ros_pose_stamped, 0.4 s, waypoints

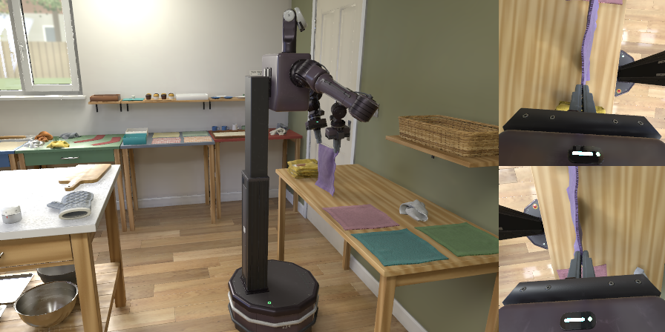R 280 -124 254, 10 17 -98, 99 -4 10, 2. L 283 103 254, 9 -34 -93, -100 -1 -10, 1. Base. Camera -557 -1789 676, 22 94 -27, 97 -23 0
right_pose: {position: {x: 0.2799, y: -0.1243, z: 0.2540}, orientation: {x: -0.713, y: -0.694, z: -0.098, w: 0.028}}
right_gripper: {position: 0.0025}
left_pose: {position: {x: 0.2834, y: 0.1029, z: 0.2540}, orientation: {x: 0.694, y: -0.697, z: 0.157, w: 0.089}}
left_gripper: {position: 0.0014}
base: {forward: 0.0000, left: 0.0000, turn_left: 0.000}

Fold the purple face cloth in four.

right_pose: {position: {x: 0.2838, y: -0.1252, z: 0.2700}, orientation: {x: -0.713, y: -0.694, z: -0.091, w: 0.035}}
right_gripper: {position: 0.0000}
left_pose: {position: {x: 0.2873, y: 0.1020, z: 0.2720}, orientation: {x: 0.695, y: -0.697, z: 0.151, w: 0.092}}
left_gripper: {position: 0.0000}
